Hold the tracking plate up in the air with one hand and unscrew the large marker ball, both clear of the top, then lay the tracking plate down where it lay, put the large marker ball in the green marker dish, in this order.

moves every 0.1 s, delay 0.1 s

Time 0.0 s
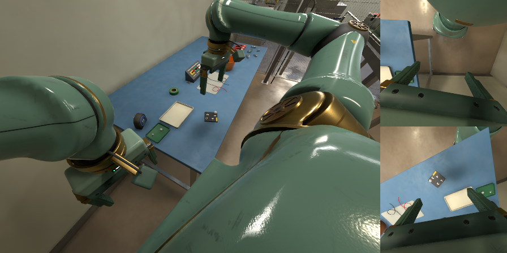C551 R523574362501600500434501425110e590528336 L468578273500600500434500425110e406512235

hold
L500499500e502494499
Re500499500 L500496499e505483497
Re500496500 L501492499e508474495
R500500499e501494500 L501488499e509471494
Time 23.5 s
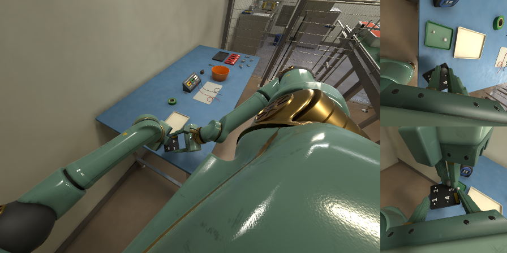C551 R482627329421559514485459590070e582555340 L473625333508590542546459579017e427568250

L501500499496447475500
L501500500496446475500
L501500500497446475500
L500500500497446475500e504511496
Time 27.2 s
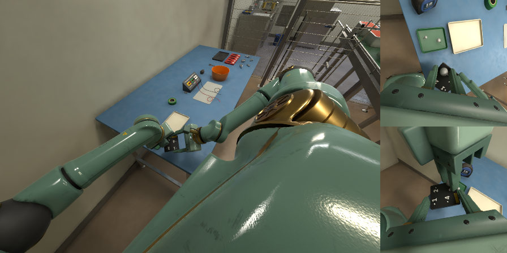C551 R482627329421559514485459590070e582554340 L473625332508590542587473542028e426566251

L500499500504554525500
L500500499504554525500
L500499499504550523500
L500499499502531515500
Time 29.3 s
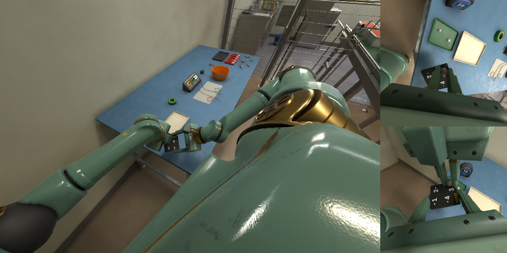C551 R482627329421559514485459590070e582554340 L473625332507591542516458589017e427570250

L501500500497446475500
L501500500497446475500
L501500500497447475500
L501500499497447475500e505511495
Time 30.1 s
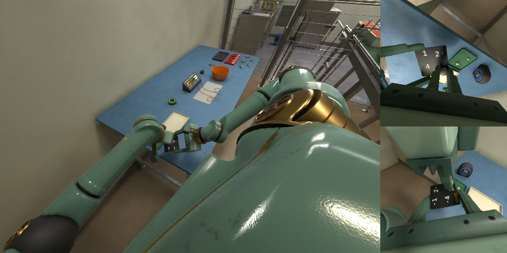C551 R482627329421559514485459590070e582554340 L473625332508590542400507502017e433581246

L501500500497446475500
L500500500497447475500
L500500499497450477500e512511496
L500500499498468485500
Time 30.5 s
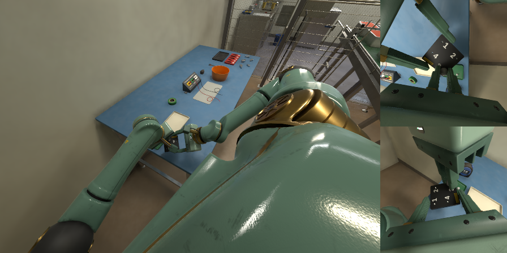C551 R482627329421559514485459590070e582554340 L473625333508590542428535440017e438585244

L500500500499488494511
L500500500
hold
hold
L500499500501504502500
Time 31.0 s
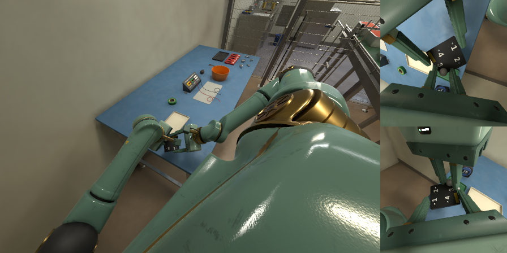C551 R482627329421559514485459590070e582554340 L473625332508590542445539426028e440587243

L500499500502522511500
L500500499503541520500
L500500499504551524500
L500500500504554524500
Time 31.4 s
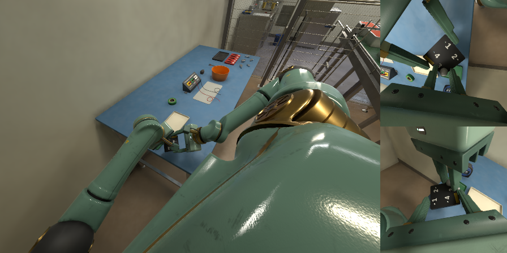C551 R482627329421559514485459590070e582554340 L473625332507590543414527457028e436584245

L500499500504554525500
L500499500504553525500
L500499499504554525500
L500499499503554525500
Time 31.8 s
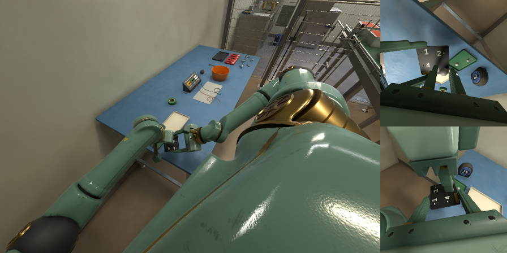C551 R482627329421559514485459590070e582554340 L473625333508590543403497524028e432579246

L500499500504554526500
L500499500504553525500
L500500499504553525500
L500500500504554525500
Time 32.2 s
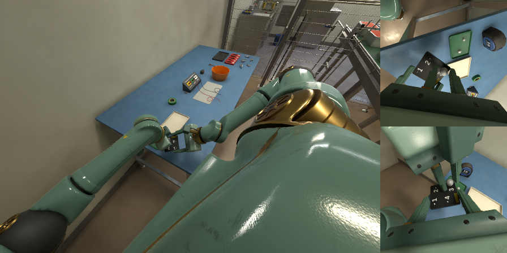C551 R482627329421559514485459590070e582554340 L473625332508590542465463586028e428573249

L500499500504554525500
L500499500504554525500
L500499499504553525500
L500499500504553525500
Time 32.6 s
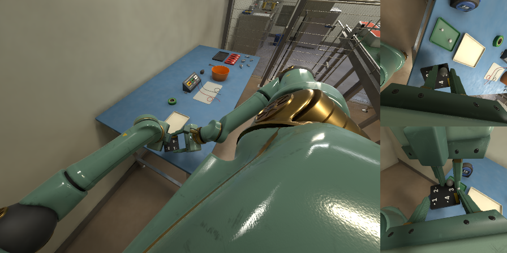C551 R482627329421559514485459590070e582554340 L473625332508590542549460577028e426568250

L500499500504554525500
L500499500504554525500
L500500499504554525500
L500500499504553525500
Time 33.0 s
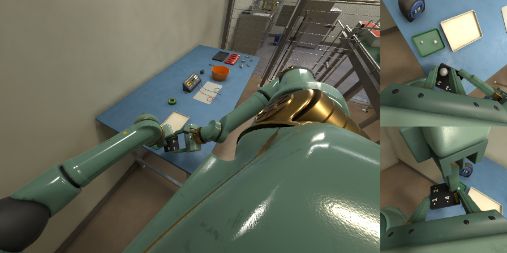C551 R482627329421559514485459590070e582554340 L473625333508590542595481523028e426565251

L500499500505554525500
L500499500504550523500
L500500499502532515500
L500499499501512506472
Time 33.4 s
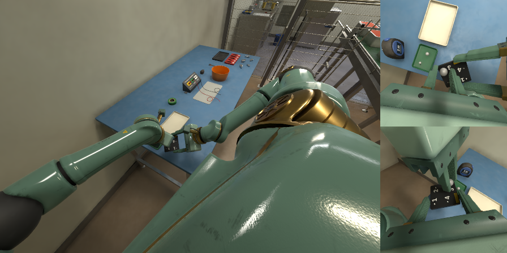C551 R482627329421559514485459590070e582554340 L473625333508590542581519445028e425561253

hold
hold
hold
L500500500
hold
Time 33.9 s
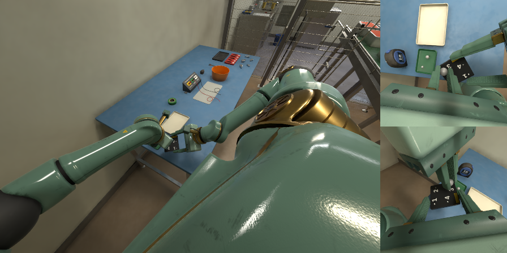C551 R482627329421559514485459590070e582554340 L473625332508590542578521441017e425560253

hold
L500500500498478490500e500500500
L500500500497456480500
L500500500496447475500
L500500499496447475500
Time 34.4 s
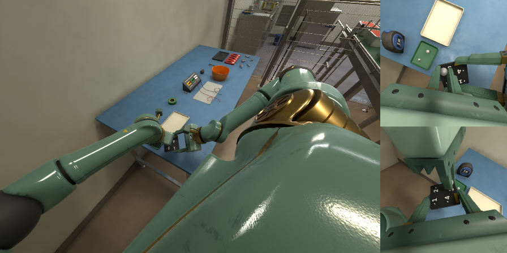C551 R482627329421559514485459590070e582554340 L473624332508590542597503477017e425561253

L500500499496446475500
L500500500496446475500
L500500500496446475500
L500500499496446475500
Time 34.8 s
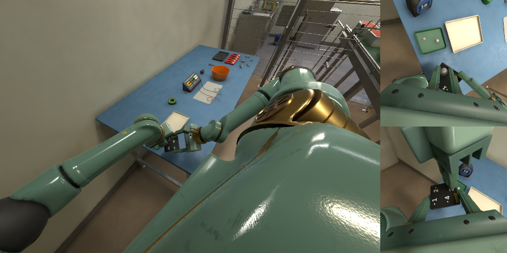C551 R482627329421559514485459590070e582554340 L473624332508590542572466560017e426566251

L500500499496446475500
L501500500496447475500
L501500500496447475500
L501500500496446475500
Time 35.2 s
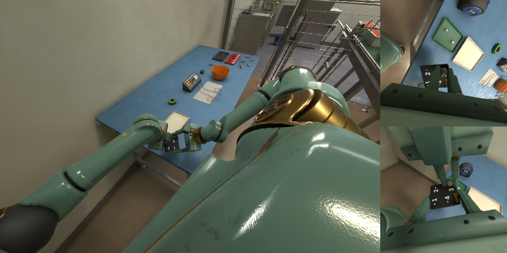C551 R482627329421559514485459590070e582554340 L473624332508590542505458590017e427570250

L501500499496446475500
L500500500497447475500
L500500500497447475500e506510496
L500500500496446475500
